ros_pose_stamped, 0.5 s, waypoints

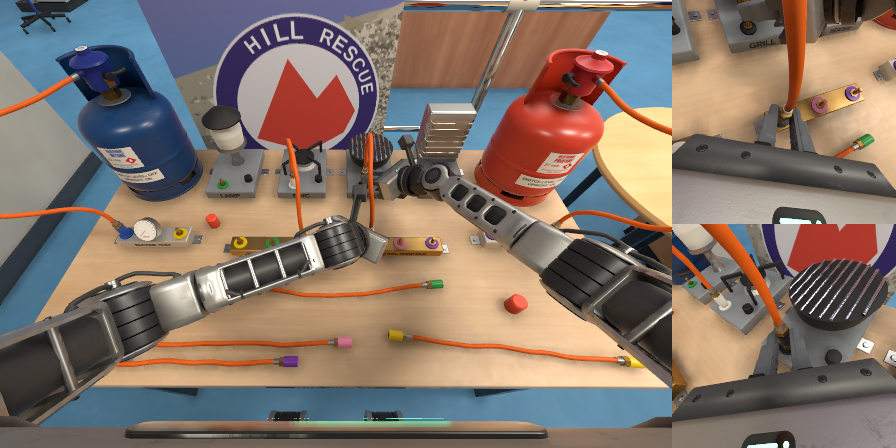R 632 -84 811, 61 61 -51, 71 -71 0, 17. L 451 -71 813, 58 -34 -74, -50 -86 0, 17. Base. Head 0 54. Camera 113 0 1323, 58 0 -81, 0 -100 0
right_pose: {position: {x: 0.6321, y: -0.0840, z: 0.8113}, orientation: {x: -0.803, y: -0.334, z: -0.457, w: 0.189}}
right_gripper: {position: 0.0170}
left_pose: {position: {x: 0.4507, y: -0.0713, z: 0.8131}, orientation: {x: 0.900, y: -0.244, z: 0.349, w: 0.093}}
left_gripper: {position: 0.0170}
base: {forward: 0.0000, left: 0.0000, turn_left: 0.000}
head: {pan: 0.001, tilt: 0.949}

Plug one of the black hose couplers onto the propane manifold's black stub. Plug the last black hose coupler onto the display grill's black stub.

right_pose: {position: {x: 0.6321, y: -0.0820, z: 0.8033}, orientation: {x: -0.804, y: -0.338, z: -0.453, w: 0.188}}
right_gripper: {position: 0.0000}
left_pose: {position: {x: 0.4507, y: -0.0713, z: 0.8051}, orientation: {x: 0.902, y: -0.243, z: 0.345, w: 0.092}}
left_gripper: {position: 0.0001}
base: {forward: -0.0006, left: 0.0000, turn_left: 0.000}
